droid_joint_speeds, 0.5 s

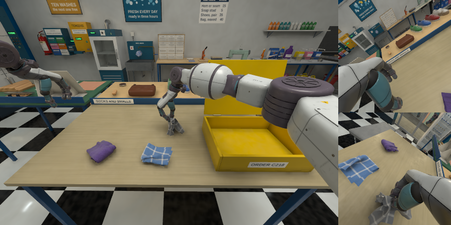R joints 124 18 -97 60 112 -72 -52, 880 -5 95, 0 -27 -96, -1 96 -27, 0, tips 21 49 154, 34 64 155, 10 64 156. L joints 146 71 -106 91 -95 62 -158, 800 520 254, 0 0 -100, -100 0 0, 60, tips 21 -18 153, 34 -98 154, 9 -99 154. Torso joints 369. Base. Head 0 32. Camera 246 0 521, 85 0 -52, 0 -100 0

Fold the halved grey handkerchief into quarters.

[-0.05, -0.30, -0.11, -0.22, -0.07, 0.04, 0.09, 1.00, 0.000, 0.000, 0.000, 0.000, 0.000, 0.000, 0.000, 0.000, 0.000, 0.01, 0.00, 0.00, 0.00, 0.00, 0.01, 0.00, 0.49, 0.000, 0.000, 0.000, 0.000, 0.000, 0.000, 0.000, 0.000, 0.000, -0.005, 0.000, 0.000, 0.000, 0.00, 0.00]
